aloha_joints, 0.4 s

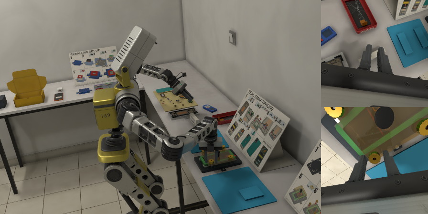R joints 65 55 -75 105 -105 88 -27, 425 -252 836, -1 0 -100, 97 -24 -1, 38. L joints 17 91 -26 132 -111 39 22, 425 277 948, 63 -33 -70, -47 -88 0, 14. Torso joints 380. Base. Camera 119 -1704 1835, 5 91 -42, 99 -10 -10
[0.290, 1.593, -0.457, 2.296, -1.935, 0.674, 0.379, 0.13, 1.138, 0.963, -1.316, 1.837, -1.827, 1.535, -0.479, 0.34, 0.380, 0.000, 0.000, 0.000]

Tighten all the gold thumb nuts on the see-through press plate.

[0.290, 1.593, -0.457, 2.296, -1.935, 0.674, 0.379, 0.13, 1.139, 0.966, -1.327, 1.840, -1.832, 1.520, -0.664, 0.34, 0.380, 0.000, 0.000, -0.001]
